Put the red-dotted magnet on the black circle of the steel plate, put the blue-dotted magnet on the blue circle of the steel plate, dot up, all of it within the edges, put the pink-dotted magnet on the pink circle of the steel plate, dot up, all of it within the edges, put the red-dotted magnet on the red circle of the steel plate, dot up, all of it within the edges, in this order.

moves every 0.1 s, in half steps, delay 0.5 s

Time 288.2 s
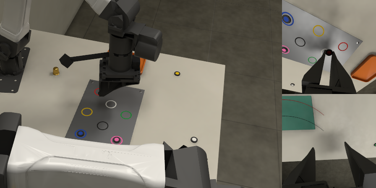C544 R509672328501600501499499600075 L487692450493600502494497600017

hold
L500508502498502500509
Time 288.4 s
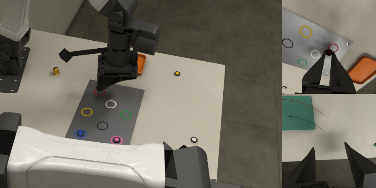C544 R509672328501600501499499600075 L485695456492600502495497600017

L496514502500502502500
L494518502
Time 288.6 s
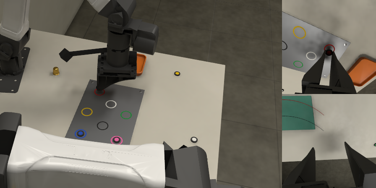C544 R509672328501600501499499600075 L486696458493600502496498600017

L498518500
L502516500500502500509
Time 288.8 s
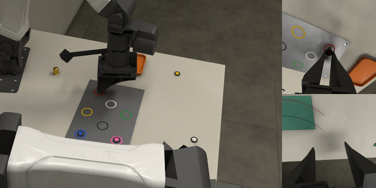C544 R509672328501600501499499600075 L486697458494600502497498600017

L504514500498502498516
L504512500
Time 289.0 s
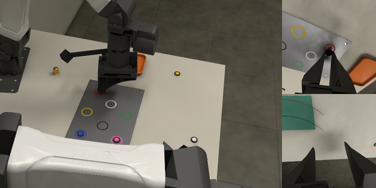C544 R509672328501600501499499600075 L486697458494600502497498600017

hold
hold
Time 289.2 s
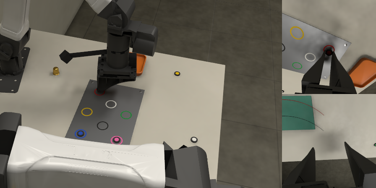C544 R509672328501600501499499600075 L486698458493600502497498600017

L504488500
L504466500500502498540
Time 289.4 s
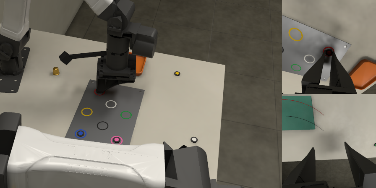C544 R509672328501600501499499600075 L485699458493600502497498600017

L504432498500502500540
L500400498500502500520
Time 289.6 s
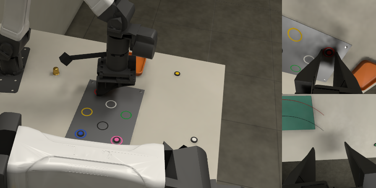C544 R509672328501600501499499600075 L485700458493600502497498600033

L492380501
L482372505501500508500
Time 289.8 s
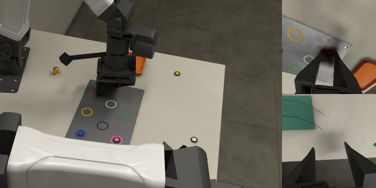C544 R509672328501600501499499600075 L485700458493600502497498600033

L473382508
L467400507
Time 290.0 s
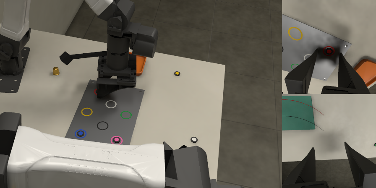C544 R509672328501600501499499600075 L486698458494600501497498600065

L465432507
hold
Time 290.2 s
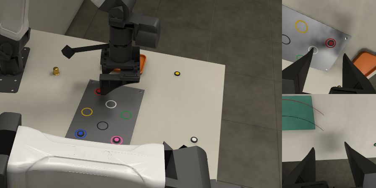C544 R509672328501600501499499600075 L489691457498600501498499600075

hold
hold
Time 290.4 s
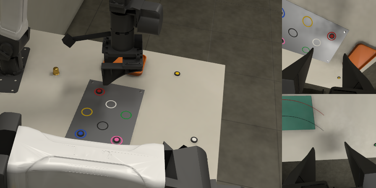C544 R509672328501600501499499600075 L490682457499600500497500600075

L492494501
hold
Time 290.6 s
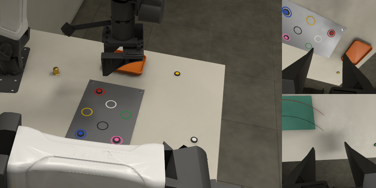C544 R509672328501600501499499600075 L489675457498600501497499600075

hold
hold
